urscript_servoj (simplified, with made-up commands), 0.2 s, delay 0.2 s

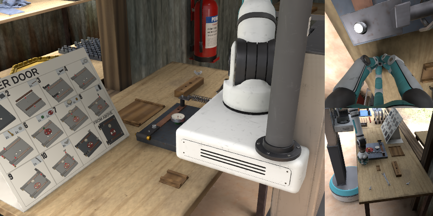R joints 69 45 111 0 25 -1, 236 -450 16, 0 0 -100, 38 -93 0, 13, tips 0 -9 146, 11 -3 147, 11 14 147, -11 14 147, -11 -3 147. Torso joints 788. Base. Camera -206 846 704, 48 -76 -44, -85 -52 -3
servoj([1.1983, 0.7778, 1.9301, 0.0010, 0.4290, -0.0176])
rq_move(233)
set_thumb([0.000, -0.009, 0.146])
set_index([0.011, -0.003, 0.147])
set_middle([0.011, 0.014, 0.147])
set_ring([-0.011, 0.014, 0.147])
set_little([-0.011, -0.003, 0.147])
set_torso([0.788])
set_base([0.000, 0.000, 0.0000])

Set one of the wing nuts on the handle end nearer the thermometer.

servoj([1.1970, 0.6847, 1.9595, 0.0007, 0.4936, -0.0335])
rq_move(255)
set_thumb([0.000, 0.000, 0.142])
set_index([-0.003, 0.001, 0.139])
set_middle([0.002, 0.004, 0.140])
set_ring([-0.002, 0.003, 0.139])
set_little([0.003, 0.001, 0.139])
